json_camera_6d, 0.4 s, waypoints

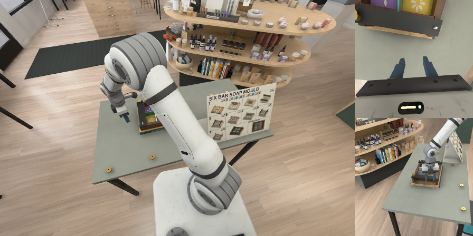R -298 -5 776, 0 59 81, 49 71 -52, 44. Base. Camera 1563, 0 -60 -80
{"arm": {"position": [-0.298, -0.005, 0.776], "rotation": [0.874, -0.391, 0.289, 0.486, 0.705, -0.516], "gripper": 0.044}, "base": [0.000, 0.000, 0.000]}

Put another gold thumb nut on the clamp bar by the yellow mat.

{"arm": {"position": [-0.324, 0.085, 0.709], "rotation": [0.406, -0.733, 0.545, 0.914, 0.323, -0.246], "gripper": 0.044}, "base": [0.000, 0.000, 0.000]}
